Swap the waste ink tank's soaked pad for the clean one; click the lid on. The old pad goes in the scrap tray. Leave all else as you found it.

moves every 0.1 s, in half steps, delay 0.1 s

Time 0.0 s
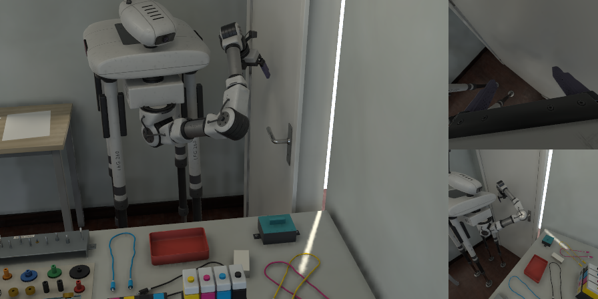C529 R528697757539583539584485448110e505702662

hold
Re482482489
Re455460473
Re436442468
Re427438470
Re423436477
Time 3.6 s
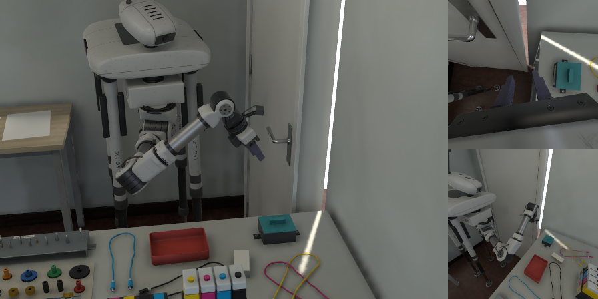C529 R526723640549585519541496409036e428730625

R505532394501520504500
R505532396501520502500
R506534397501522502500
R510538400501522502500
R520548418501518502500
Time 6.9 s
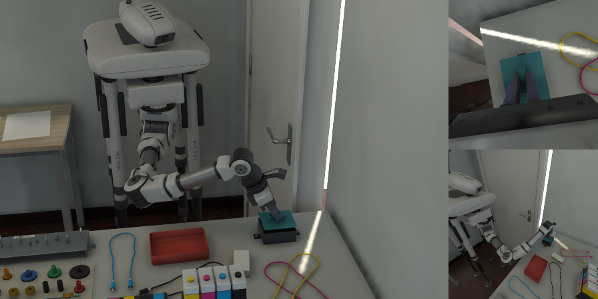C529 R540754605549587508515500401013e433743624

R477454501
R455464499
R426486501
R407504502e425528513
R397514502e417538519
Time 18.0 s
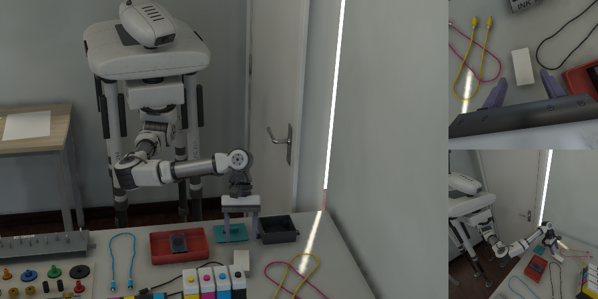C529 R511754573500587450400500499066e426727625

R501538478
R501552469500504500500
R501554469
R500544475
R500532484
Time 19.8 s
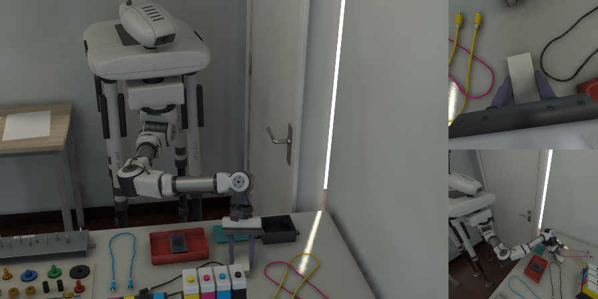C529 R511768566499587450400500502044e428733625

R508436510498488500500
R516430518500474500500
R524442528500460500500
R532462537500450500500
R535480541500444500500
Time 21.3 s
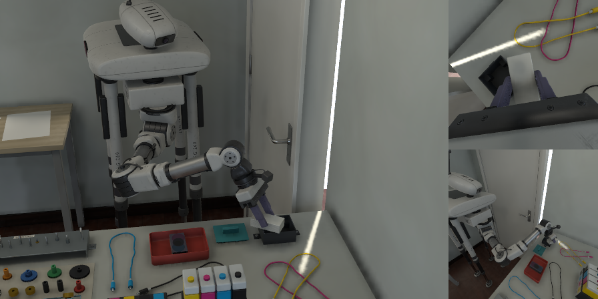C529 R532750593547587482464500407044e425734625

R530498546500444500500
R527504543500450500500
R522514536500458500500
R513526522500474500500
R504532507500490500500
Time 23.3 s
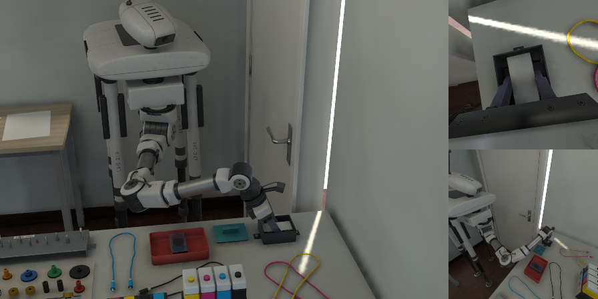C529 R540767605550587508516500401047e430747625

hold
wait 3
R500482500
R500462500
R496438499
R488430499500500500483
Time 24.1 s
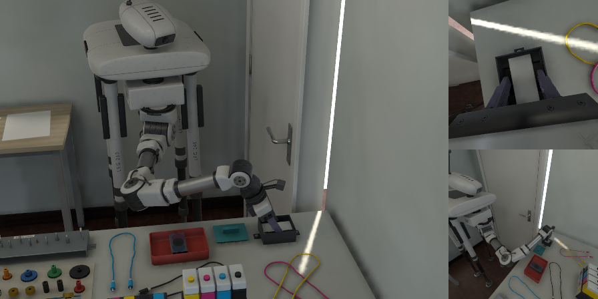C529 R540762605549587508516500401053e431743625

R459442500
R428464499
R408486498e427512513
R402496499e424526519
R402502499
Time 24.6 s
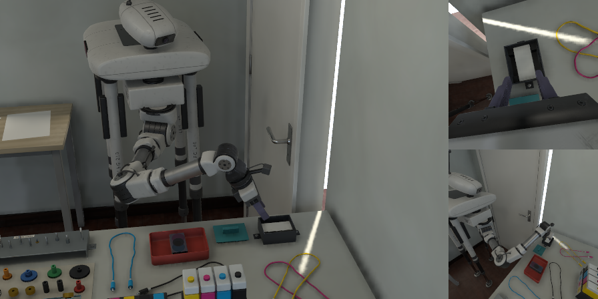C529 R527751605550586507515499401041e421740626

R402502499
R403502499
R410504499501500502500
R436514499
R465522500
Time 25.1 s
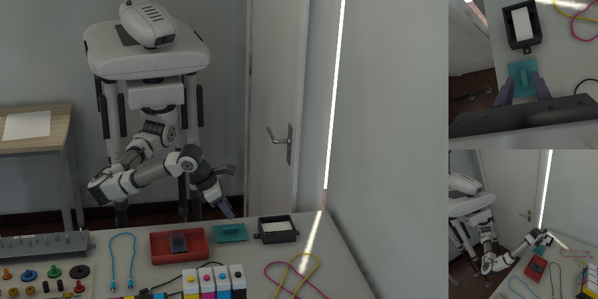C529 R500752605549587508515500401036e399747634

R487518501
hold
hold
hold
R510518500
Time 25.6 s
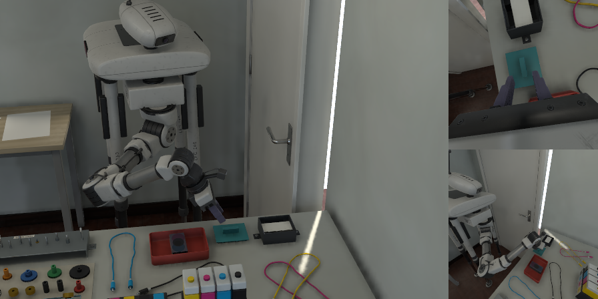C529 R497755605549587508516500401036e398748635

R522536503
R530548505
R530550505
R524544504
R518530502
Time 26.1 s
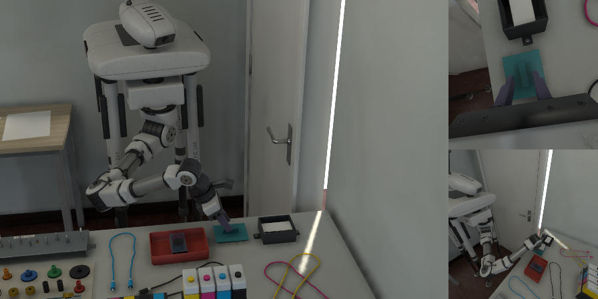C529 R503766606549587508516500401036e401754635

R510514502
R502504500
hold
R500500500500500500464
R500500500
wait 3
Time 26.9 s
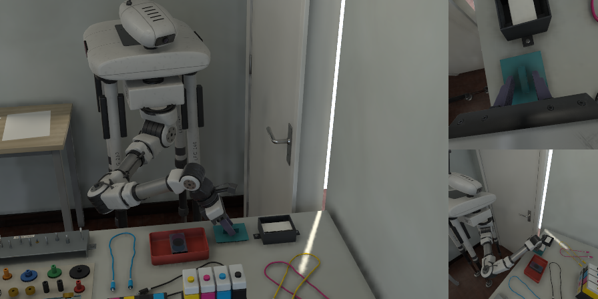C529 R504768606549587508516500401036e401755635

hold
hold
hold
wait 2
R500480500
R500460500
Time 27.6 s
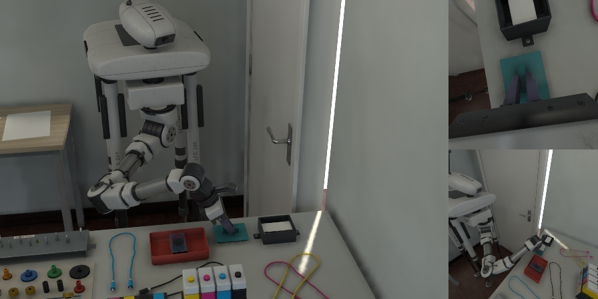C529 R504766606549587508516500401013e401754634

R502436500
R510426500
R535430500
R562446499e558462473
R585470498
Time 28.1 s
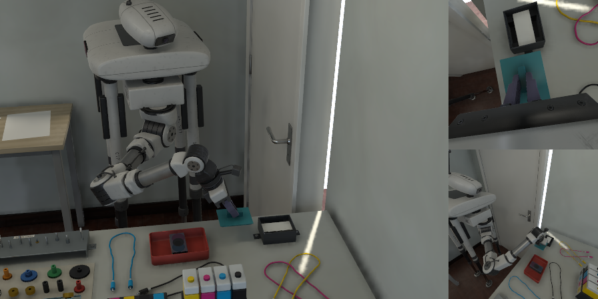C529 R511750606549587508516500401013e409743629

R595492498
R601504498
R599506497
R583512497
R562520499
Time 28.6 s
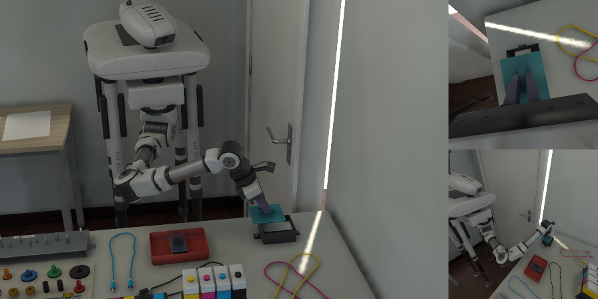C529 R534750605548587508516501401013e426738625

R533528500
R510532500
R500522500
hold
hold
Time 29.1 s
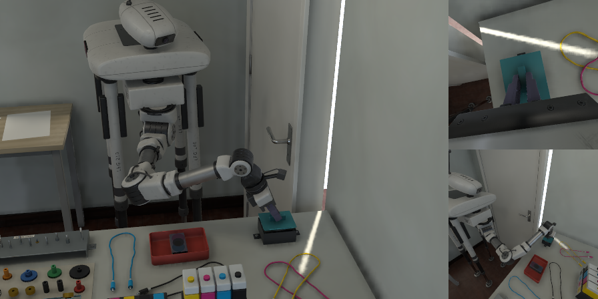C529 R540756605549587508516500401013e432740624

hold
R500506500
R500514500
R500520498
R500524498
R500526500
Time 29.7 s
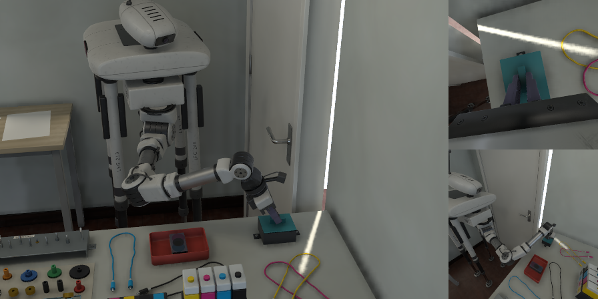C529 R540758605549587508516500401013e431742624

R500534500
R500536500
R500534500
R500524500
R500514500
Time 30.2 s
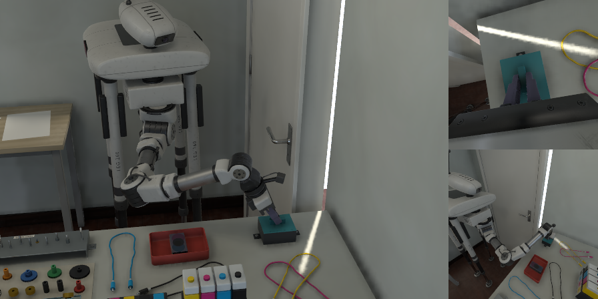C529 R540759605550586507515500401013e431742625

R500504500
R500496500
R500494500
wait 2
R500494500500500502521
hold
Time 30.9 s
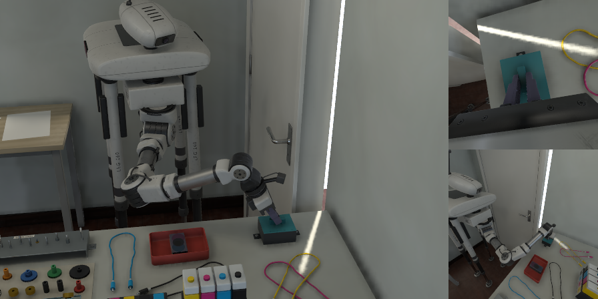C529 R540759605550586508515500401013e431742625

hold
hold
hold
R498500500
R492490498500500502540
R482470498500500500540e492490500
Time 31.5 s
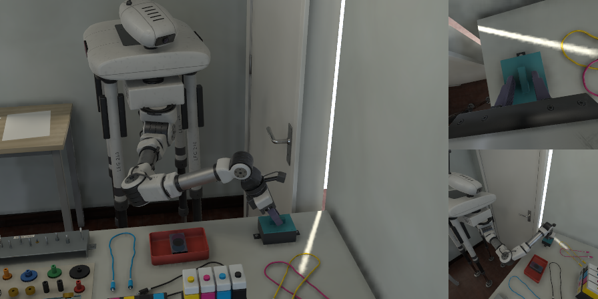C529 R540758605549587508515500401034e431741624

R468446503500500500540e485484501
R456424512500500500540e475472502
R450412521500500500533e468458503
R446410526e468452505
R453424526e472464506
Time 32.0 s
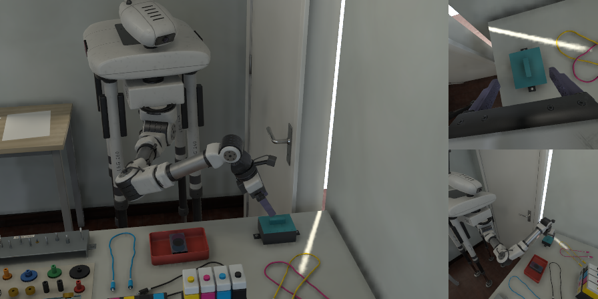C529 R530740608549587508515500401110e424732625

R465442518
R479464511
R491484504
hold
hold
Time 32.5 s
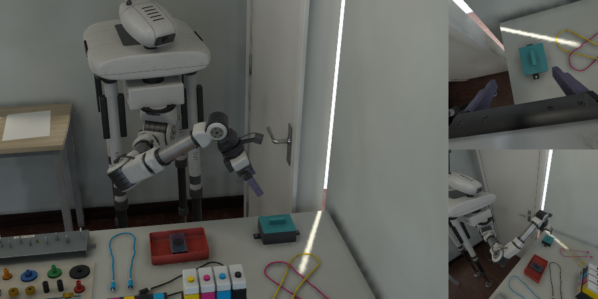C529 R523729611549587508515500401110e422728626

hold
hold
hold
hold
hold
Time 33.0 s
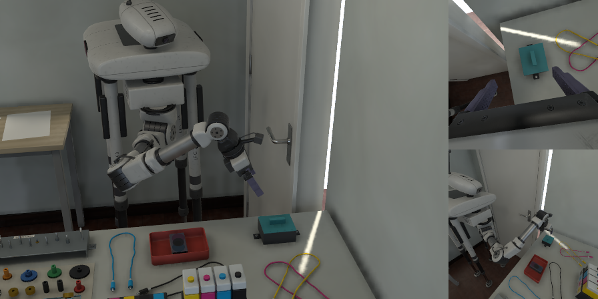C529 R523729611549587508515500401110e422728626

hold
hold
hold
hold
hold
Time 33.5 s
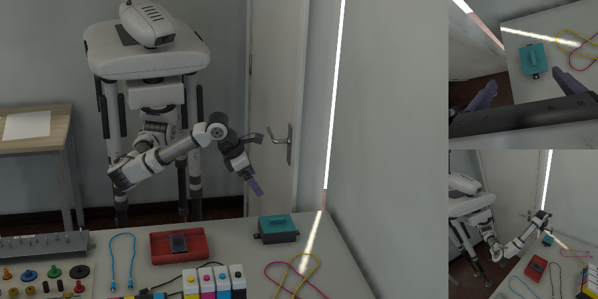C529 R523729611549587508515500401110e422728626

done
